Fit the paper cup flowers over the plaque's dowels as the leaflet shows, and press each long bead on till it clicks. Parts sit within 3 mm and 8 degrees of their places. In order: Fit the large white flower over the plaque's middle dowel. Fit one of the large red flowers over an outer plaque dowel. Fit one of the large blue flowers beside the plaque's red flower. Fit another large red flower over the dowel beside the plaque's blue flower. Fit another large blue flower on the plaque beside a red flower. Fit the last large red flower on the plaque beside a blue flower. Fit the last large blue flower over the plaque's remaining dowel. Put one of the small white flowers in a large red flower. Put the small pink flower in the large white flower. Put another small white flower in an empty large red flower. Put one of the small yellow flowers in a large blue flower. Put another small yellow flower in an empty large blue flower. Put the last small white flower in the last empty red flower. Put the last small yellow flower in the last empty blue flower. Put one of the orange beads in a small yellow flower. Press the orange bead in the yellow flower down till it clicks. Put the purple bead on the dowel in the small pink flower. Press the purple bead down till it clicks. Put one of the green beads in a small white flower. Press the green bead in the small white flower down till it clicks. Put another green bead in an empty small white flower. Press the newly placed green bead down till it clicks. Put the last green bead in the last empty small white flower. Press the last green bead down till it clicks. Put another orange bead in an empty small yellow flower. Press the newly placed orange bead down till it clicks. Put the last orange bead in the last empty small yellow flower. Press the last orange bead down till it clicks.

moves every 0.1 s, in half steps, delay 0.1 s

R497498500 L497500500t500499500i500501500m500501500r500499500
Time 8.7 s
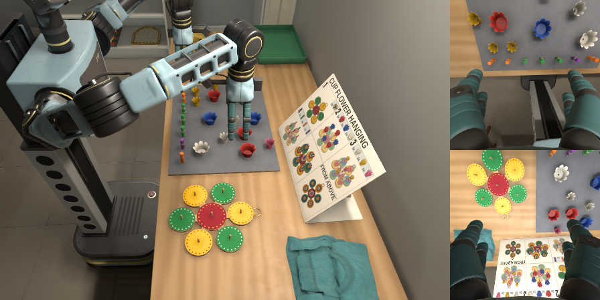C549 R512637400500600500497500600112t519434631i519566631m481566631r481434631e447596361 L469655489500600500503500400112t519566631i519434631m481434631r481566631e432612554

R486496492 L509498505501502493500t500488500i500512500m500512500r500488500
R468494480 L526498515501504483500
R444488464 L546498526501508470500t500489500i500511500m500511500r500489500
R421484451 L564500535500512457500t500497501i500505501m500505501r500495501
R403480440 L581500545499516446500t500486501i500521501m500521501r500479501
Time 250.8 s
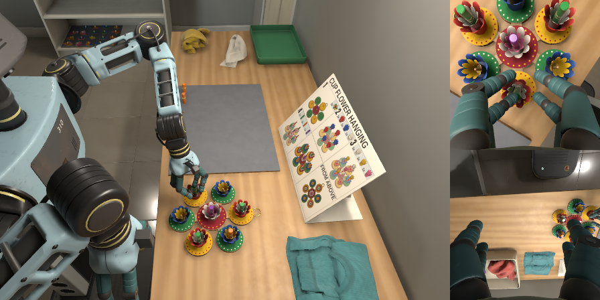C549 R465629299500600500497500600112t519434631i519566631m481566631r481434631e412606254 L481698382523593470419501442024t519520631i519480631m481482628r481520631e447625469

Lm500496504
Lm500495505
hold
Lm500494505
Lm500493505
L496512502m500492505
L496494502m500492506
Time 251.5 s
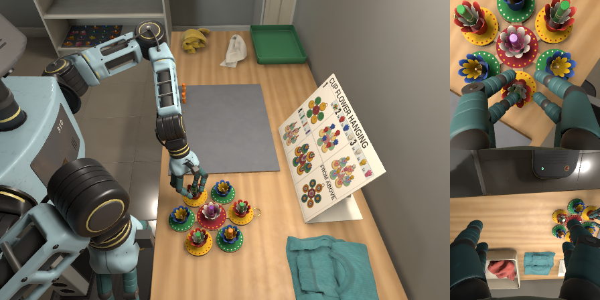C549 R465629299500600500497500600112t519434631i519566631m481566631r481434631e412606254 L481698382523593471419502442024t519520631i519480631m481483629r481520631e447625468

L497474513m500492505
L494456534
L491444564496498502500m500497500
L484446596497496500500m500503497
L481458619499494502500m500504497e406498592
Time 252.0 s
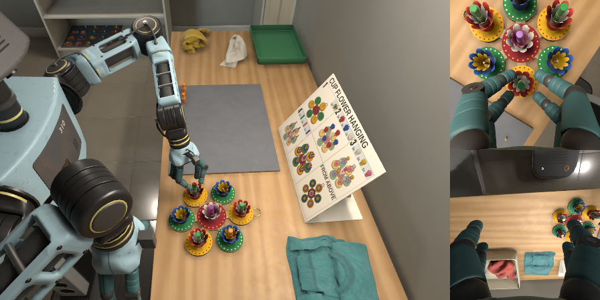C549 R465629299500600500497500600112t519434631i519566631m481566631r481434631e412606254 L480692388522593470419500441024t519520631i519480631m481475634r481520631e443623473

L480468634500494500500m500504498
L480478639502494501500m500502499
L478484642502494501500
L478490642502494501500
L478494645502494501500
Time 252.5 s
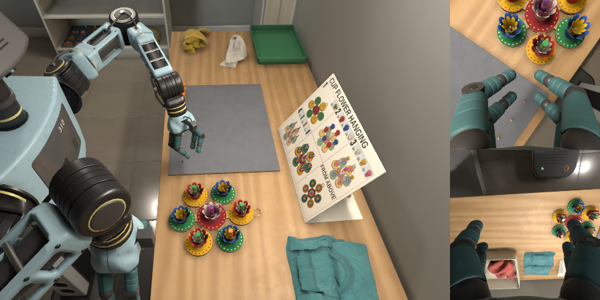C549 R465629299500600500497500600112t519434631i519566631m481566631r481434631e412606254 L477686415524592470422500438024t519520631i519480631m481480631r481520631e422626492

L478496645502494501500
L478498645502494501500
L478502645502492501500
L478504642
L478506645502492501500e411538497
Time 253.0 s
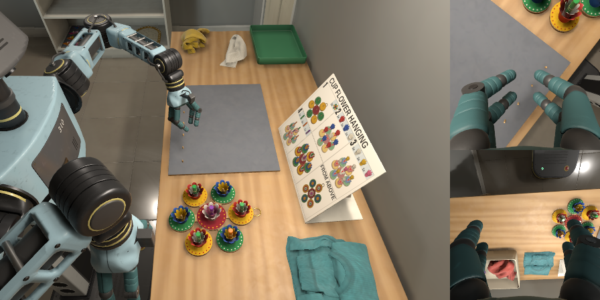C549 R465629299500600500497500600112t519434631i519566631m481566631r481434631e412606254 L473685443525592471425500434024t519520631i519480631m481480631r481520631e396635499

L477506644e421536494
L478508645502494501500e435530493
L478512642502494501500e446526491
L478516642502492501500e456520491
L480516644e468516493
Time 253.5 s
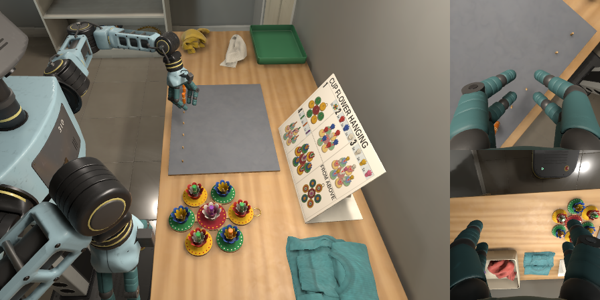C549 R465629299500600500497500600112t519434631i519566631m481566631r481434631e412606254 L469687471526592471427499431024t519520631i519480631m481480631r481520631e381642499

L479520638503494500500
L479524628503494500500
L483528611503494500500
L485532587
L489528560502496501500
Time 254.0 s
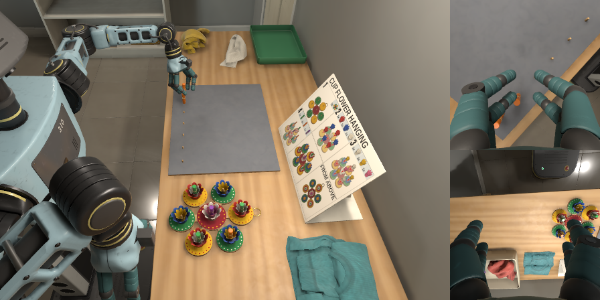C549 R465629299500600500497500600112t519434631i519566631m481566631r481434631e412606254 L466692498527592473430499428024t519520631i519480631m481480631r481520631e376643498

L493518532
L496508515
hold
hold
L497500500
hold
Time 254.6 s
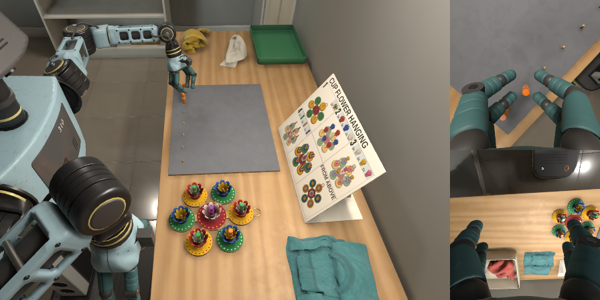C549 R465629299500600500497500600112t519434631i519566631m481566631r481434631e412606254 L465695503527593473431499428024t519520631i519480631m481480631r481520631e376643498

L497506498
L495516496503500500500
L496528495
L496536495
L497536498t500495500i500505500m500506500r500496500e498506499
L497532498
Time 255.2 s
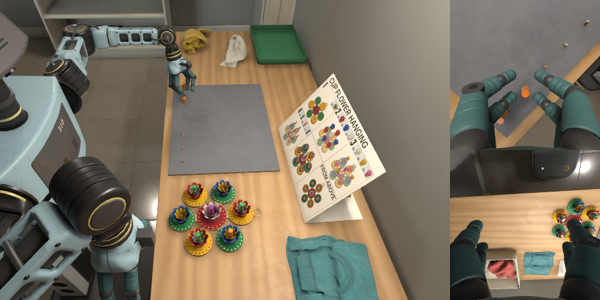C549 R465629299500600500497500600112t519434631i519566631m481566631r481434631e412606254 L465699502527593474431500428024t519520631i519480631m481480631r481520631e376643498

L498522499t500495500i500505500r500496500
L498512499t500495500i500505500m500506500r500496500
Lt500495500i500505500m500506500r500496500
Lt500495500i500505500m500506500r500496500
L497496500t500495500i500505500m500500499r500501500
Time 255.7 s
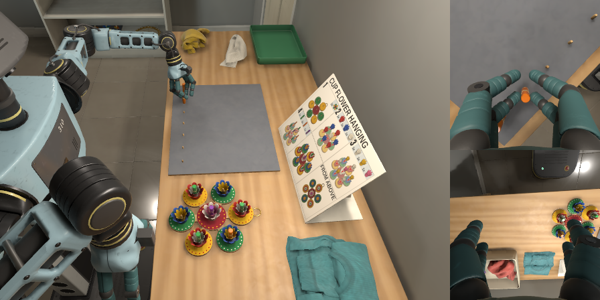C549 R465629299500600500497500600112t519434631i519566631m481566631r481434631e412606254 L465703502527593474431500428009t519512631i519487631m481487632r481515631e376644498

L498488499t500495500i500505500m500500499
L498474499t500495500i500505500
L498456499t500499500i500501500m500502500r500498500
L498454499t500497498i500505497m500507497r500493498
L497466498m500507498
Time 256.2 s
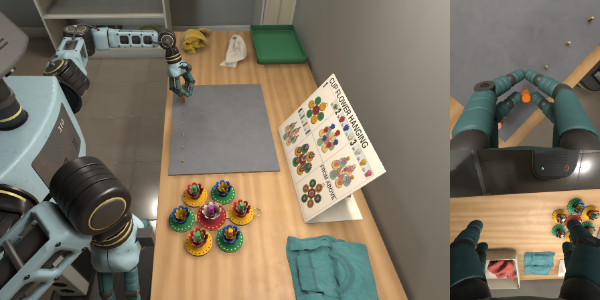C549 R465629299500600500497500600112t519434631i519566631m481566631r481434631e412606254 L465699502527593475431500428000t519506631i519492631m481488631r481516631e376644497

L498482499t500494497i500510495m500512495r500489496
Lt500498499i500503498m500505498r500495498
Li500503499
hold
hold
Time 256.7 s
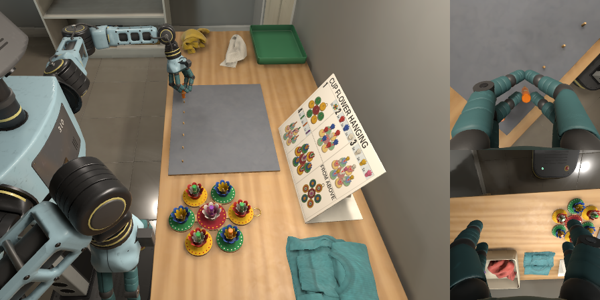C549 R465629299500600500497500600112t519434631i519566631m481566631r481434631e412606254 L465696502527593475431500428000t519506630i519493630m481489631r481515631e376643497

hold
hold
L498498496
hold
hold
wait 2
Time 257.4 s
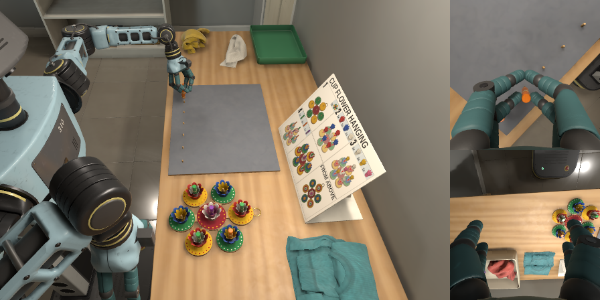C549 R465629299500600500497500600112t519434631i519566631m481566631r481434631e412606254 L465696502527593475431500428000t519506630i519493630m481489631r481515631e375643497

L500480487500502500500
L499462472500504500500
L502452446500508500500
L503452418500512500500e503506500
L505458392500516500500
L509462375500518500500
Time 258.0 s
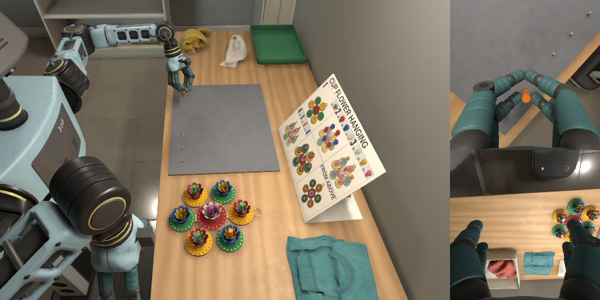C549 R465629299500600500497500600112t519434631i519566631m481566631r481434631e412606254 L465690495526593474429500430000t519506630i519493630m481489631r481515631e375643497

L507470364499518502500
L506476358497520500500
L506482355497520500500
L507486354497522500500
L506488352496522502500
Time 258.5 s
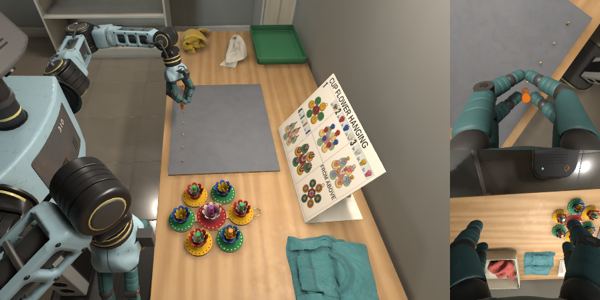C549 R465629299500600500497500600112t519434631i519566631m481566631r481434631e412605254 L467684466522593471420500440000t519506630i519493630m481489631r481515631e382640499

L506492352496522502500
L506494352497520500500
L506496352497520500500
L506498352497520500500e608456485
L506500352497522500500
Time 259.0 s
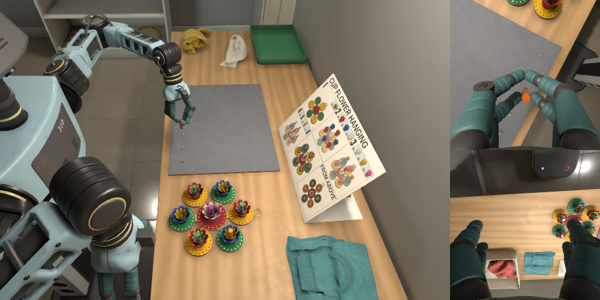C549 R465629299500600500497500600112t519434631i519566631m481566631r481434631e412605254 L469682437517593468412499452000t519506630i519493630m481489631r481515631e400633499

L507502354497522500500
L506504355497522500500
L506506352497520500500e627452437
L506508352497520500500
L506512352497520500500
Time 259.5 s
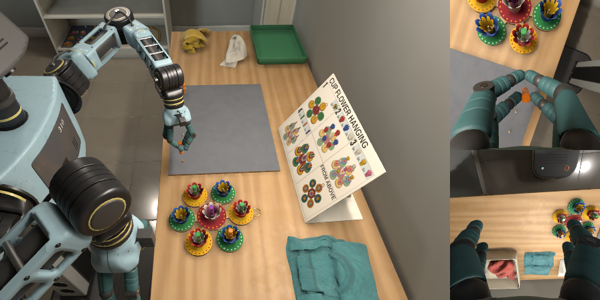C549 R465629299500600500497500600112t519434631i519566631m481566631r481434631e412606254 L471683408511593466406498465000t519506630i519493630m481489631r481515631e425623489

L506514352497520500500
L504516354497520500500
L506518355497520500500e598492384
L504522364496520499500e583500387
L504526377496518499500e568506393
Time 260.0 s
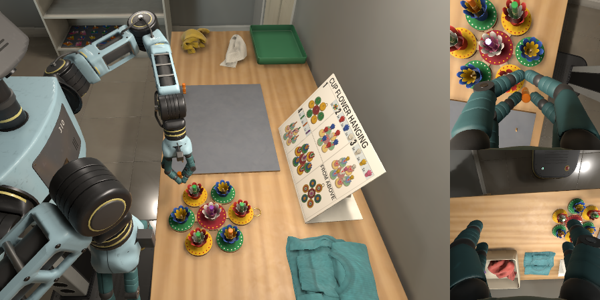C549 R465629299500600500497500600112t519434631i519566631m481566631r481434631e412606254 L473686380505593465402497478000t519506630i519493630m481489631r481515631e447620468

L502532400496514499500
L502532426497510500500
L500524454
L500514477t500499499
hold
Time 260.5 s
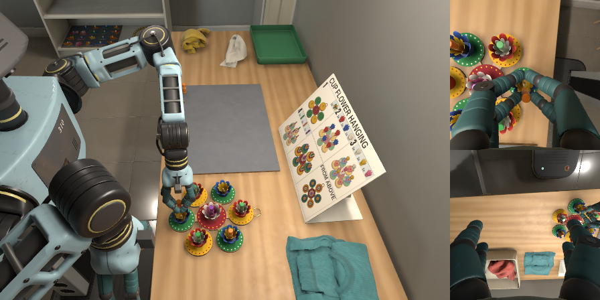C549 R465629299500600500497500600112t519434631i519566631m481566631r481434631e412606254 L473692364501593464401496486000t519506630i519493630m481489631r481515631e454622456

Lt500498499
L499500502
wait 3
L498500503
L498500506
hold
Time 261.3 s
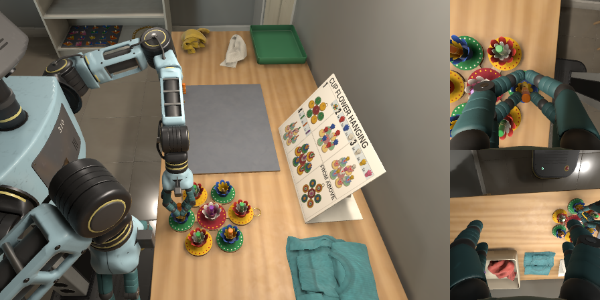C549 R465629299500600500497500600112t519434631i519566631m481566631r481434631e412606254 L473693362502593463401496487000t519506630i519493630m481489631r481515631e454623455

hold
hold
hold
L499506502498500499500
L499512502
L499518502
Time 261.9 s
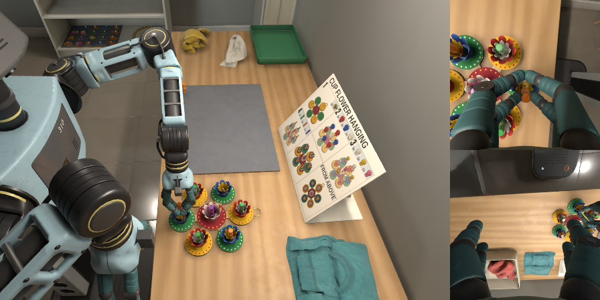C549 R465629299500600500497500600112t519434631i519566631m481566631r481434631e412606254 L473693363502593463401497487000t519506630i519493630m481489631r481515631e454623455

L499520502
L499520502
L499518502
L497520500
L497522500
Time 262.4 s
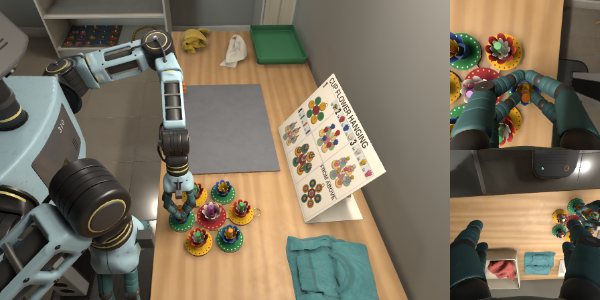C549 R465629299500600500497500600112t519434631i519566631m481566631r481434631e412606254 L474697363502593463401497487000t519506630i519493630m481489631r481515631e454625455

L499522502
L499520502
hold
hold
hold
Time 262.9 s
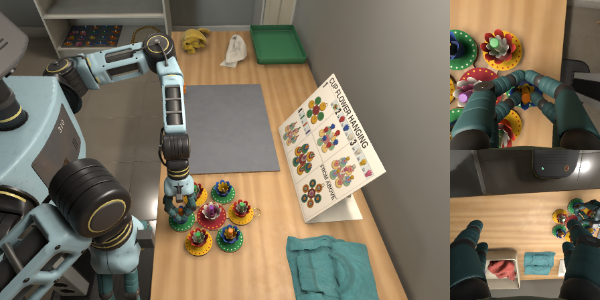C549 R465629299500600500497500600112t519434631i519566631m481566631r481434631e412606254 L474701363502593463401497487000t519506630i519493630m481489631r481515631e455627454

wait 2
Lt500499500i500502499m500504499r500496499
Lt500505500i500496500m500499499r500500499
Lt500511501i500489501m500493500r500504500
Lt500513501i500487501m500492500r500505500
Lm500493500
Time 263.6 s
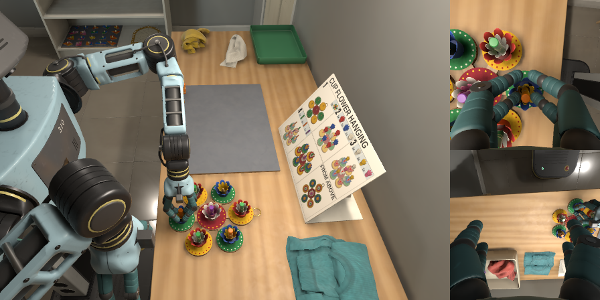C549 R465629299500600500497500600112t519434631i519566631m481566631r481434631e412606254 L474701363502593463401497487015t519516631i519485631m481484631r481518631e455627454

Lt500504500i500495500
hold
hold
L499490502
L499472502
L489462501500500497500
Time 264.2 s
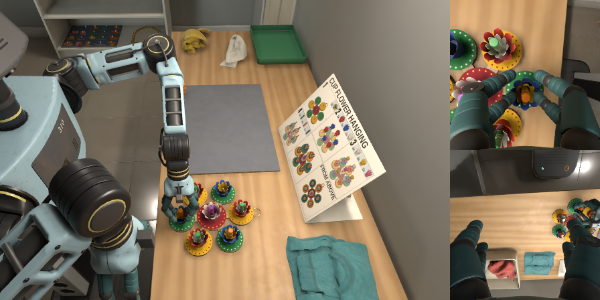C549 R465629299500600500497500600112t519434631i519566631m481566631r481434631e412606254 L474701363502593463401497487024t519520631i519480631m481480631r481520631e455627454

L474468498501500493500
L465482496
L471496495
L481508498500500497500
L490514500
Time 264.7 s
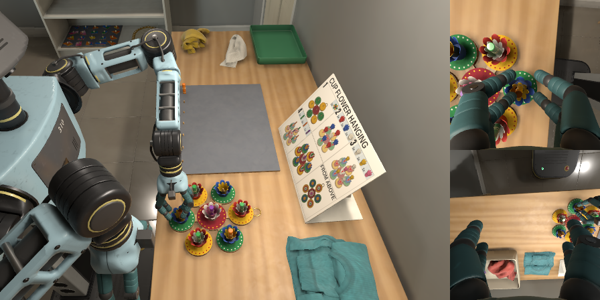C549 R465629299500600500497500600112t519434631i519566631m481566631r481434631e412606254 L469696362505593463401500487024t519520631i519480631m481480631r481520631e454623455

L496520502e502502494
L496524502
L496528502m500500501
hold
Lm500498503
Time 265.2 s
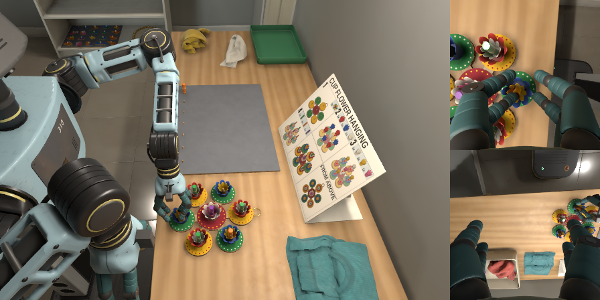C549 R465629299500600500497500600112t519434631i519566631m481566631r481434631e412606254 L469698362507593463401502487024t519520631i519480631m481481629r481520631e454623454

hold
Lm500497504
hold
Lm500496505
Lm500495505
L494522501498500506500
L494512501m500494505
L496494502m500494505
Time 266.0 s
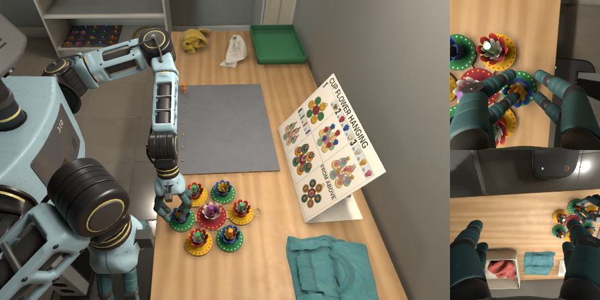C549 R465629299500600500497500600112t519434631i519566631m481566631r481434631e412606254 L469698362508593464401503487024t519520631i519480631m481482629r481520631e454622453

L499476514498496506500m500493505
L507458536496488505500
L516448568496478502500m500498501
L523450601499468502500m500503498
L527460625499460502500m500504497
